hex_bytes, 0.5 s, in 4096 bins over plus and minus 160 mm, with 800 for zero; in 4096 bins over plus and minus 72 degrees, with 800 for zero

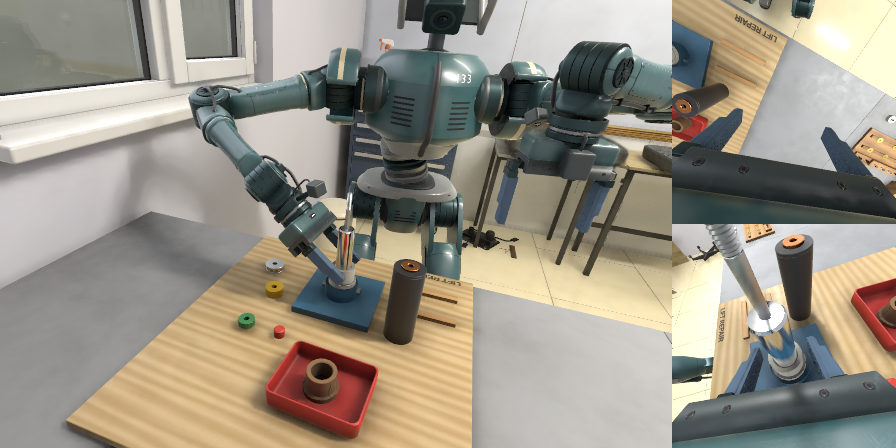R 42 372 568, 73 61 -32, -41 0 -91, 62. L 325 226 506, 0 100 0, 100 0 -10, 110. Base. Camera 456, 3 45 89, 100 -7 0

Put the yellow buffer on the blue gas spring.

8078055257F97D080080F800800800800800800000800800800
